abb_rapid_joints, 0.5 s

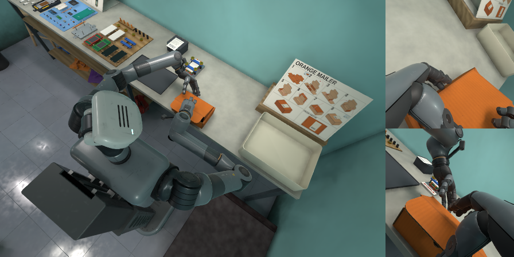R joints 43 45 -71 135 1 -82 78, 468 19 926, 29 10 -95, 92 26 31, 96, tips 17 -13 122, 29 106 124, 6 107 125, -18 107 121. L joints 56 40 -44 67 112 -78 27, 600 67 905, -70 -59 -40, -70 49 51, 94, tips 17 9 123, 29 -102 125, 6 -103 125, -18 -102 121. Torso joints 614. Base. Camera 4 -237 1775, 41 17 -89, 55 -83 10
T_ROB_R: MoveAbsJ [42.8,45.0,-70.8,135.0,0.7,-81.6,78.4], vmax, fine, tool0;
T_ROB_R: g_MoveTo 96.0;
T_ROB_R: Set_thumb [17.3,-12.9,121.8];
T_ROB_R: Set_index [29.0,105.6,123.6];
T_ROB_R: Set_middle [5.6,106.9,125.0];
T_ROB_R: Set_ring [-18.0,107.5,121.3];
T_ROB_L: MoveAbsJ [55.8,40.0,-44.3,67.0,112.4,-77.9,27.5], vmax, fine, tool0;
T_ROB_L: g_MoveTo 94.4;
T_ROB_L: Set_thumb [16.8,8.5,123.0];
T_ROB_L: Set_index [28.6,-102.0,124.9];
T_ROB_L: Set_middle [5.6,-102.7,124.6];
T_ROB_L: Set_ring [-17.6,-102.2,121.2];
Set_torso [614.4];
Set_base [0.0,0.0,0.0];

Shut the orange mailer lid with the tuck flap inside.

T_ROB_R: MoveAbsJ [43.5,44.6,-69.6,128.9,1.2,-76.2,77.9], vmax, fine, tool0;
T_ROB_R: g_MoveTo 92.9;
T_ROB_R: Set_thumb [17.4,-13.0,122.2];
T_ROB_R: Set_index [29.3,106.0,123.7];
T_ROB_R: Set_middle [5.6,107.0,125.0];
T_ROB_R: Set_ring [-18.5,107.4,121.3];
T_ROB_L: MoveAbsJ [55.8,39.8,-44.3,66.7,112.4,-78.0,27.3], vmax, fine, tool0;
T_ROB_L: g_MoveTo 93.9;
T_ROB_L: Set_thumb [16.9,8.7,123.8];
T_ROB_L: Set_index [28.8,-101.3,125.0];
T_ROB_L: Set_middle [5.6,-101.9,124.6];
T_ROB_L: Set_ring [-17.7,-102.1,121.3];
